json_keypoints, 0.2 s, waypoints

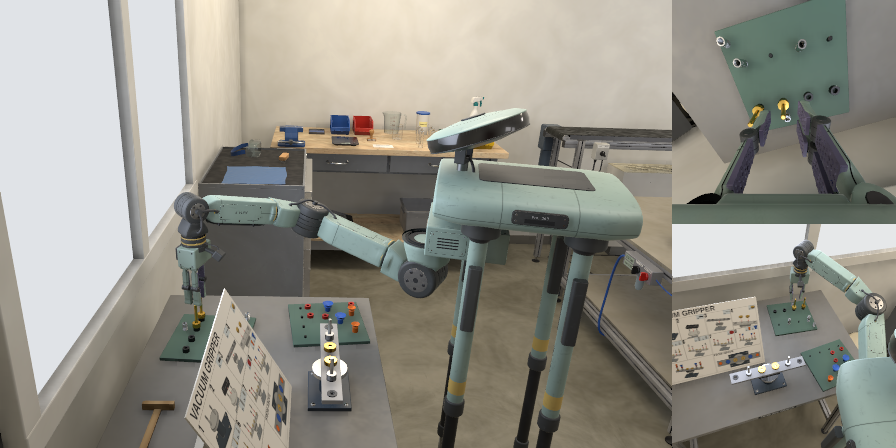R 809 182 123, -1 0 -100, 7 100 0, 34. Base. Camera 183 1428 860, 19 -91 -36, -98 -21 4
{"arm": {"points": [810.2, 182.1, 243.0, 806.7, 155.6, 122.9, 810.7, 209.4, 123.1]}, "base": [0.0, 0.0, 0.000]}

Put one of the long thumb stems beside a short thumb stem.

{"arm": {"points": [815.5, 181.8, 238.0, 816.9, 154.2, 118.1, 814.8, 208.2, 117.9]}}
